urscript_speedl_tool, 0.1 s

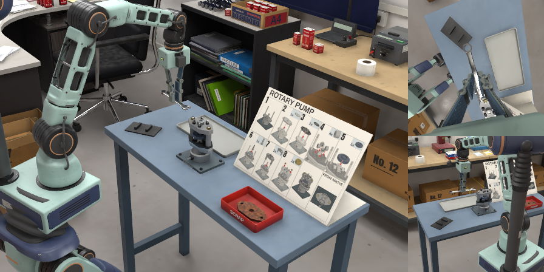R -92 785 1686, 0 100 1, 82 -1 58, 13. Base. Camera 981, 1 49 87, 100 -2 0

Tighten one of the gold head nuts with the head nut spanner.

speedl(in_tool([-0.032, 0.065, 0.019, 0.04, 0.06, 0.63]), a=5)
rq_move(255)
set_base([0.000, 0.000, 0.00])
